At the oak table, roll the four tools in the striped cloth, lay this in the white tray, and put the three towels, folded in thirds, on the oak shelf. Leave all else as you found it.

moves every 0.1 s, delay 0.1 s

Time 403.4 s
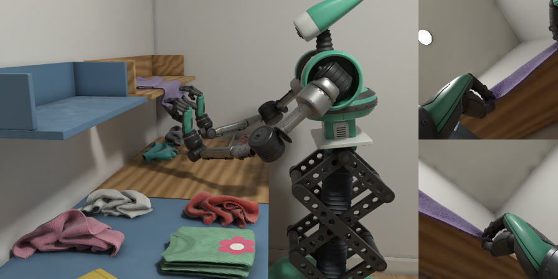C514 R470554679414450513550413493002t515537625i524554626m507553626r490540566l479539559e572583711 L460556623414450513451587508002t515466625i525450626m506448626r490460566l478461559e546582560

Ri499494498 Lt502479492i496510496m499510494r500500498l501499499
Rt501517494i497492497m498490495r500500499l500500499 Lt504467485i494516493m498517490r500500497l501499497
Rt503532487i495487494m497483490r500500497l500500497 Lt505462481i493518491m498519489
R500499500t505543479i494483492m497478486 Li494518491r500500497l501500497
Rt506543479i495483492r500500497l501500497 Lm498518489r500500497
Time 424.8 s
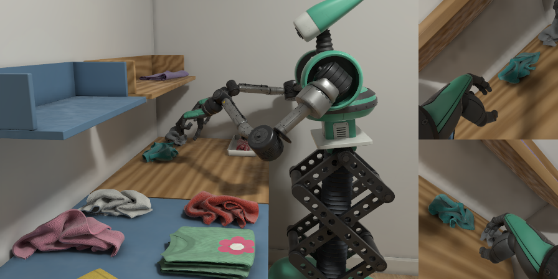C514 R489594723472596503406472519034t515523625i524572625m506572625r490540566l479539560e606560747 L478593649475596510590527466045t515483624i524424625m506423625r490460566l479461559e546582562

R494509493492513504500t501514497i499494499m500494498r500500498l500500498 L501498491503499498500
R494510492491514505500t500502500i500499500m500499500r500500501l501500500 L501498489503499498500
R494511492491515505500t501509498i499495499m500495499r500500499l500500499 L502498489502499498500
R494511491491515505500t499493501i500501500m500502501r500500501l500500501 L502497490502499498500
R493511491491515505500i500501501 L501497490503499498500
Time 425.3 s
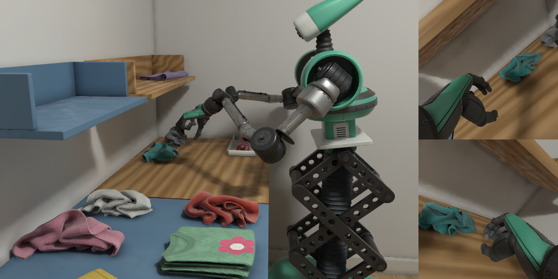C514 R486599720465594497414470542022t516531623i523568625m506568625r490540566l479539559e603570742 L479592645477596514591526468045t515483624i524424625m506423625r490460566l479461559e547583558

R493510492492515505500i501502501 L501497489503500498500
R494511492492515504500 L502498489503500497500
R494511491491514504500 L502498489502499497500
R494510491491514505500 L501497490502499498500
R494510491492515505500e492516481 L501498490503499498500
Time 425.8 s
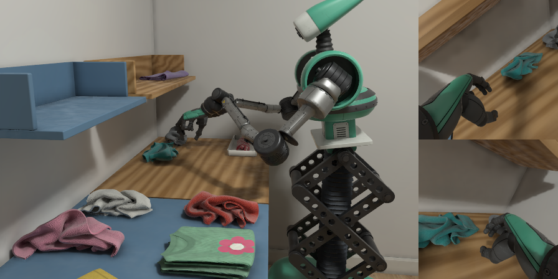C514 R482605714455589492434473570029t515525624i524569625m506569625r490540566l479539559e599581733 L480591639482597518593523471045t515483624i524424625m506423625r490460566l479461559e549583553

R494511491492515505500 L502498490503499498500
R493511491491515505500 L502498490503499498500
R494511490491514504500 L501497489502499498500
R494511491491514504500 L501497489502499498500
R494511491491515505500 L502498490503500497500
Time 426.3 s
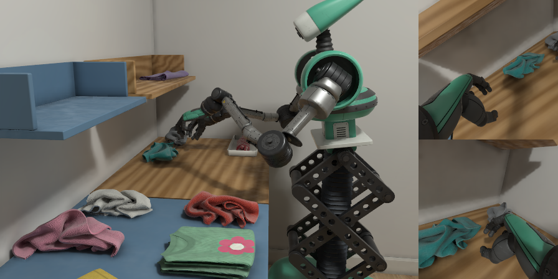C514 R478610710446584491455480587029t515525624i524569625m506569625r490540566l479539559e595589722 L481590634484596522594522474045t515483624i524424625m506423625r490460566l479461559e551584549

R494511491491515505500 L502498490503500497500
R494511490492515504500 L501498490503499498500
R493510491492514504500 L501497490502499498500
R494509491492513504500 L502498490502499498500
R495508493493512504500 L501498491502499498500
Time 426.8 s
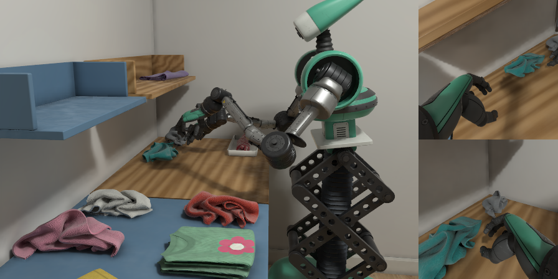C514 R474616705437577494483494598029t515525624i524569625m506569625r490540566l479539559e590595709 L482589629489596527595518476045t515483624i524424625m506423625r490460566l479461559e553584545

R496506495495509503500 L501499494
R498504497497505502500 L501499497501500499500
hold
hold
R500499500500500500500
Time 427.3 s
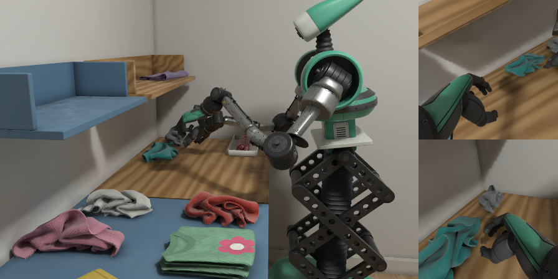C514 R473618703433574496494500600029t515525624i524569625m506569625r490540566l479539559e587596703 L482588627490595529596517477045t515483624i524424625m506423625r490460566l479461559e555583543

hold
R500500499
R499502499e498498502
R498504499
R495507500
R491511499
R488513498
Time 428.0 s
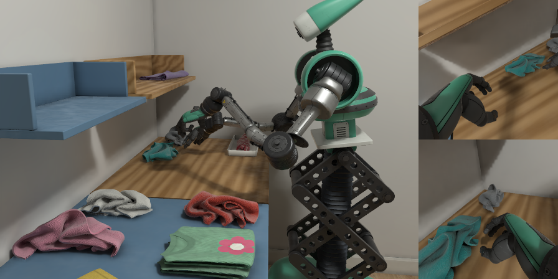C514 R472620703433574496494500600029t515525624i524569625m506569625r490540566l479539559e586596703 L482588627490595529596517477045t515483624i524424625m506423625r490460566l479461559e555583543

R486513498
R486511498
R486507499
R489504499500501500500
R493501500
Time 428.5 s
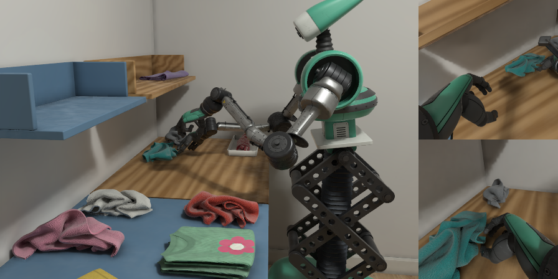C514 R464626702433574496494500600029t515525624i524569625m506569625r490540566l479539559e581594699 L482588627490595529596517477045t515483624i524424625m506423625r490460566l479461559e555583543

hold
hold
hold
R500500500t500504500i500495500m500495500
R499500500
Rt500504500i500495500m500495500
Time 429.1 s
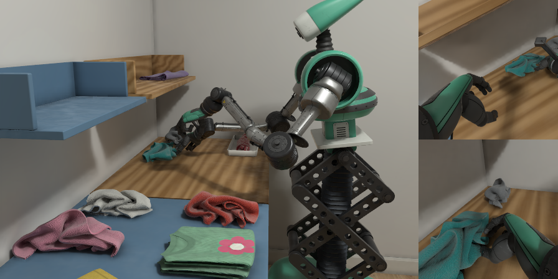C514 R463626702433574497495500600029t515525624i524569625m506569625r490540566l479539559e579593698 L482588627490595529596517477045t515483624i524424625m506423625r490460566l479461559e555583543

Rt501505499i499497499m500498499
Rt502518495i498491497m500492497r500501498l500500498
Rt503529489i498485495m499487494r500500497l501500497
R499500500t503524490r500500497
R498500500t502512495i499492498m500494498r500500497l501501497
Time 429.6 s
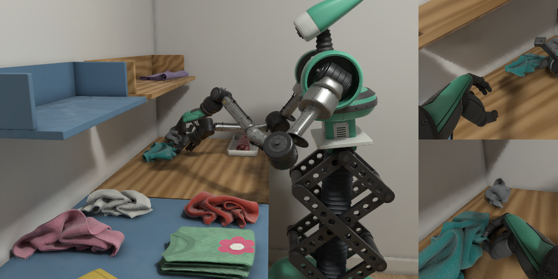C514 R462626702433574497495500600001t516542621i523558623m506558622r490540564l479539558e579593698 L482588627490595529596517477045t515483624i524424625m506423625r490460566l479461559e555583543

R496500500t501506498i499494499m500497500r500500497
R496500500t500501500i499496499m500499501r500500497l500500498
R495499500t500500501i500497500r500500497l500500498
R495499500t500498502i500498500m500500501l500500498e495495505
R496499500t500497502r500501498l500501498e495495508
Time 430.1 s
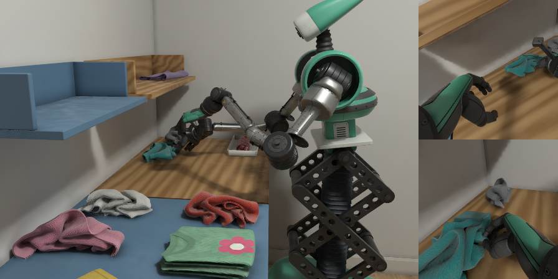C514 R461627702433574497495500600001t516542621i523558624m506557623r490540560l479540554e577592697 L482588627490595529596517477045t515483624i524424625m506423625r490460566l479461559e555583543

Rl500501499e497496507
R499500500i500499500r500501501l500500501
Rt500498500r500501502l500500502 L500499499
Rr500500503l501499503
Rm500500501r500500503
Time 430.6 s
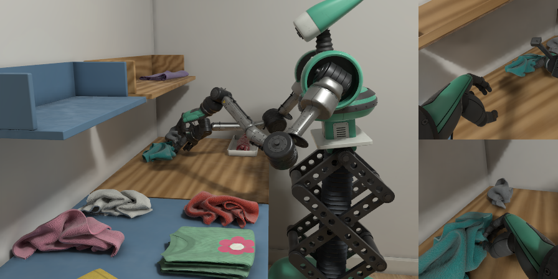C514 R459627702433574497495500600004t515538623i523556625m506557624r490541559l478540554e575590699 L482588626490595529596517477045t515483624i524424625m506423625r490460566l479461559e555583543

Rt500499501l500499502
Rt501507498i500497499m500497499r500500502l500500502
Rt502518493i499492497m500492496r499500500l500501500
Rt504529486i497486494m499486493r499500497l500501498
Rt504529485i497485493m499487493
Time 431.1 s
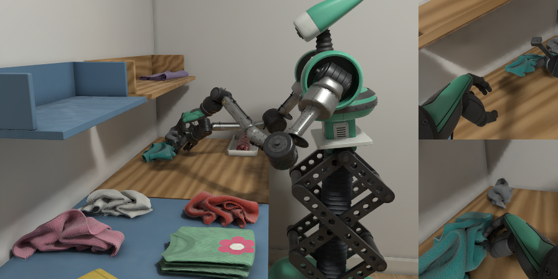C514 R459627702433574497495500600000t515540622i524555624m506555624r490541562l479540556e575590699 L482588626490595529596517477045t515483624i524424625m506423625r490460566l479461559e555583542

Rl501501498
Rr500501497l501501498
Rm500488494l500501498
Ri495485494r500501497l500500498
Rr500501498l500500498
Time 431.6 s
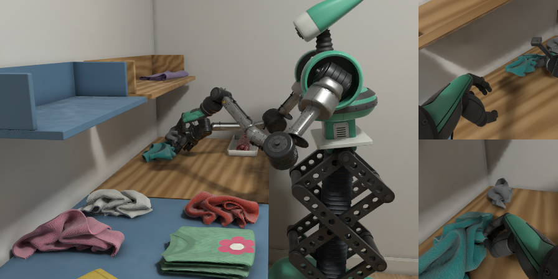C514 R459627702433574497495500600000t514543622i525554624m503552623r490542558l478542552e575590699 L482588626490595529596517477045t515483624i524424625m506423625r490460566l479461559e555583542

hold
Rt506527486i498484493
hold
hold
Ri494488494
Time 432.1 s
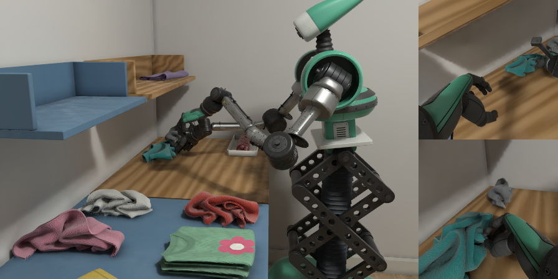C514 R459627702433574497495500600000t513543622i527551624m502551622r490543556l478541551e575590699 L482588626490595529596517477045t515483624i524424625m506423625r490460566l479461559e555583542

Rt506527486i493489495
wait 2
Ri496486494m503489495
Ri496486493
hold
Rt507527485
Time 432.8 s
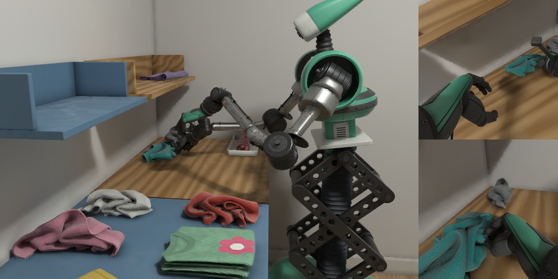C514 R459627702433574496495500600000t512544622i523552624m502551623r490543556l478541551e575590699 L482588626490595529596517477045t515483624i524424625m506423625r490460566l479461559e555583542

Rt507527486i497485493m503489494
hold
R501498500500499500500
R503496500501497499500
R506491499503495498500m504488494
R510483498506492497500
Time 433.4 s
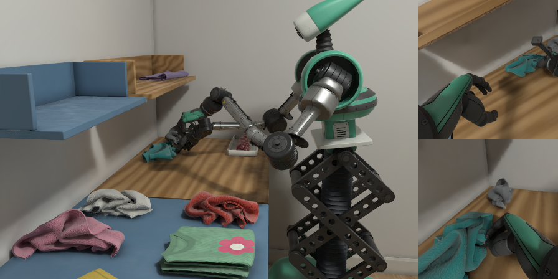C514 R460626702434575496493500600000t511545622i518553625m501552623r490543556l478541551e576591700 L482588626490595529596517477045t515483624i524424625m506423625r490460566l479461559e555583542

R513477497508489496500m503487493
R514478496510487495500
R513481495510487496500e511497521
R512483494511487496500
R512485493511486496500
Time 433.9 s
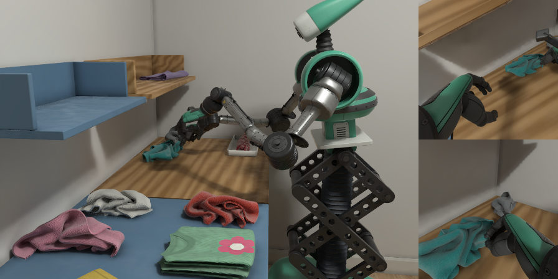C514 R466616700440580495474486596000t510545622i518553625m501552624r490543556l478541551e581591708 L482588626490595529596517477045t515483624i524424625m506423625r490460566l479461559e555583542

R512486492511486497500
R511486493511487497500
R511486493511487497500
R510486493511486497500
R511486492511486497500
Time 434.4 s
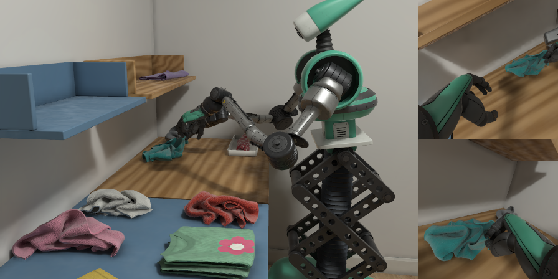C514 R473609697446584498451470582000t510545622i518553625m501552624r490543556l478541551e586589717 L482588626490595529596517477045t515483624i524424625m506423625r490460566l479461559e555583542

R511486491512487499500
R510486490512487501500i502483492
R509487489512487502500e506491515
R509487489512487502500e506490515
R509488489512488503500e507491513
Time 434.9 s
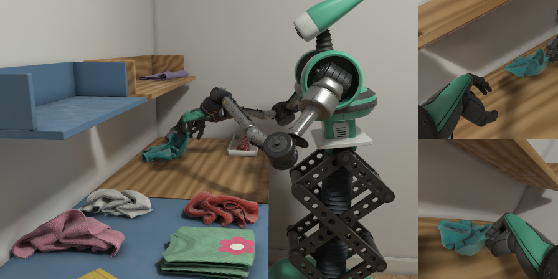C514 R478603693447585503435457563000t510545622i517554625m501552624r490543556l478541551e590585725 L482588626490595529596517477045t515483624i524424625m506423625r490460566l479461559e555583542

R509487488511487503500
R509488488511487503500
R508488489511488503500
R506490491509491503500
R504493494505494502500
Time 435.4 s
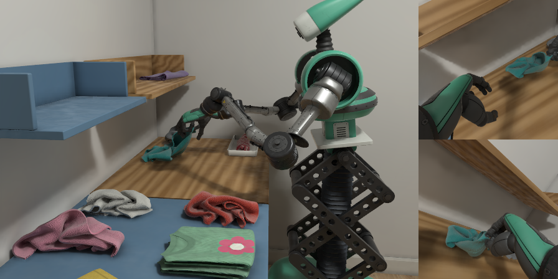C514 R483596686441580509426442533000t511545622i518554625m501552624r490543556l478541551e593580731 L482588626490595529596517477045t515483624i524424625m506423625r490460566l479461559e555583542

R503497497503496501500
hold
R500499500
hold
hold
hold
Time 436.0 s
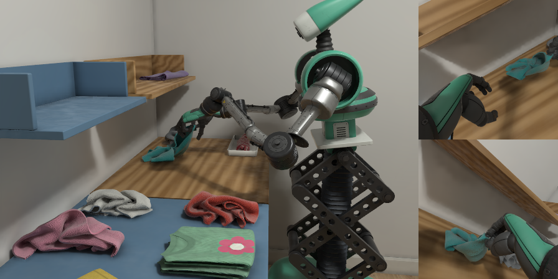C514 R484594685439578510425438525000t511545622i518554625m501552624r490543556l478541551e594579732 L482588626490595529596517477045t515483624i524424625m506423625r490460566l479461559e555583542

R501497500 L500500501500501501500
R503495499500500501500 L500502502501503502500
R505489498501500502500 L500505504502506505500
R508485498501500503500 L500506505503509507500
R510481497501499503500 L500507507504512508500
R510480497502500503500 L500509507505513509500
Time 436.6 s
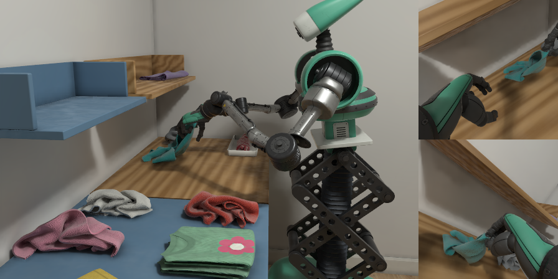C514 R485590684437577510427437525000t511545622i518554625m501552624r490543556l478541551e595579733 L482590628487594532593522471045t515483624i524424625m506423625r490460566l479461559e557584540

R510478497502500504500e500495505 L499509508505513510500
R510478497501500504500e500494505 L499510507505513509500
R510480497501500504500 L499509507505512509500
R508482497501500503500 L499507506504511508500
R506488498501499502500 L500505504503508506500
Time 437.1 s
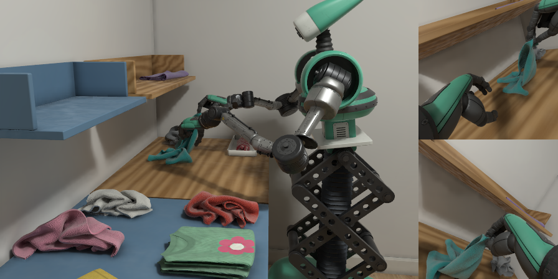C514 R491578683432572512431431523000t511545622i518554625m501552624r490543556l478541551e596577735 L481594633480588544577541452045t515483624i524424625m506423625r490460566l479461559e561584536

R503492499 L500502502502504503500
R502497500500500501500 L500502501501502501500
hold
hold
hold
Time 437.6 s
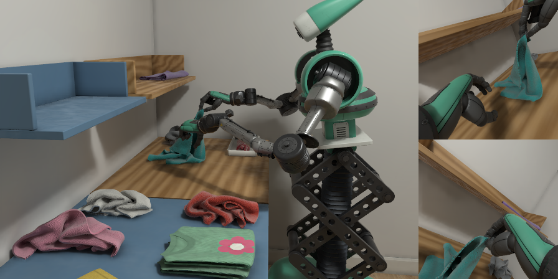C514 R492575682430570512433429523000t511545622i518554625m501552624r490543556l478541551e596576736 L481596634479585548571547447045t515483624i524424625m506423625r490460566l479461559e561583534

hold
hold
hold
hold
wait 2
L500500502501499499500t500494500i500504500m500505500
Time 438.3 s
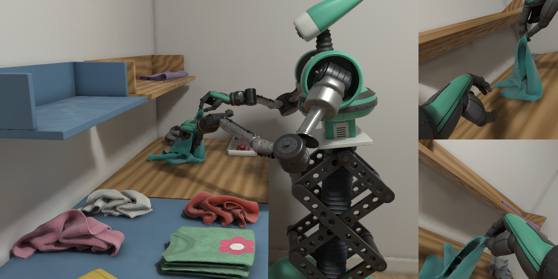C514 R492575682430570512433429523000t511545622i518554625m501552624r490543556l478541551e596576736 L481596634479585548571547447045t515483624i524424625m506423625r490460566l479461559e561583534

L499501505502498497500
L498502510503496494500i500504500m500505500
L497503514505494492500t501500500i500499500m500501500
L497505518507493490500t501491499i500503500m500504499r500500499l500500499
L496506519508492489500t500499500i500501500m500501500r500500501l500500501
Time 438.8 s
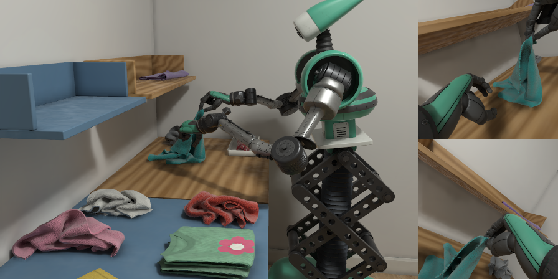C514 R492575682430570512433429523000t511545622i518554625m501552624r490543556l478541551e596576736 L480597639484584552578543455035t515478624i524427625m506428625r490460566l479461559e561586539

L496505520508491489500t500493499i500503500m500504499r499500500l501500500
L496505520508491488500t500503501m500499501r500500501l500500501
L496506520508492488500
L496506520509492489500
L496505520509491489500
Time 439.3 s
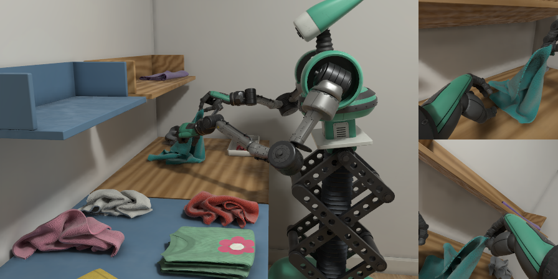C514 R492575682430570512433429523000t511545622i518554625m501552624r490543556l478541551e596576736 L478600650493578563592529473031t515476625i524430625m506430625r490460566l478461560e561592552

L496506520508491488500
L496506520508491488500e500504523
L497507519508491489500e498501518
L498509520509491490500e499501515
L498511520509491491500e500501515
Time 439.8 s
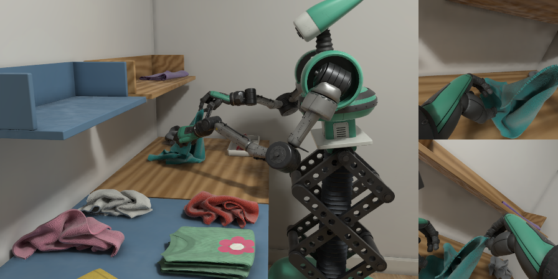C514 R492575682430570512433429523000t511545622i518554625m501552624r490543556l478541551e596576736 L476603660498568574599511492031t515476625i524430625m506429626r490460566l478461560e561595564

L498512519509491493500e502502514
L499512518509491495500e503502512
L500510513507493496500e502502507
L500505507504496498500e500500504
L500501502
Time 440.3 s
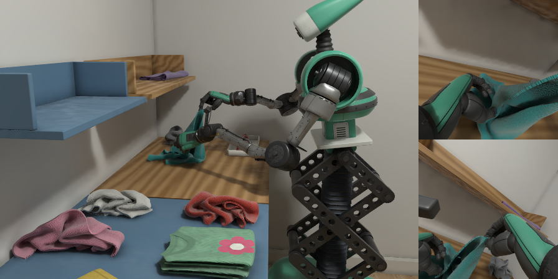C514 R492575682430570512433429523000t511545622i518554625m501552624r490543556l478541551e596576736 L475609670494556582600500507031t515476625i524430625m506429626r490460566l478461560e562596571

hold
hold
L500500500
hold
hold
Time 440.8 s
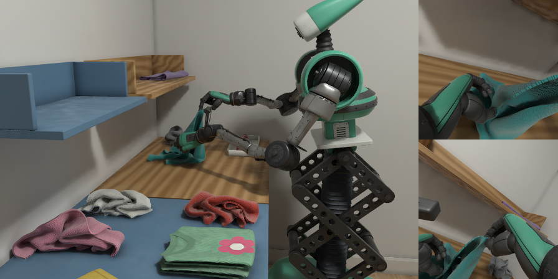C514 R492575682430570512433429523000t511545622i518554625m501552624r490543556l478541551e596576736 L475609670494556583600500507031t515476625i524430625m506429626r490460566l478461560e562596571

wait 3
L501501501
L501502503e496498499
L501504507e494497500
L501506510e495497504
L501508513e498498509
